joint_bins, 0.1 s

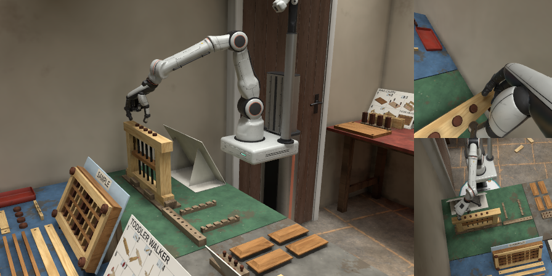R joints 15 8 105 156 -53 -99, 616 -230 1125, 0 -1 -100, 50 -87 1, 45, tips 22 20 176, 22 111 177, 9 62 103, -14 57 92, -30 56 80. Torso joints 576. Base. Camera 1351 1583 1595, -52 -81 -29, -84 54 0

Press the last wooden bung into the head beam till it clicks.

127 119 133 121 123 132 96 128 128 128 128 127 127 128 128 129 128 128 128 128 128 128 128 128 128 128
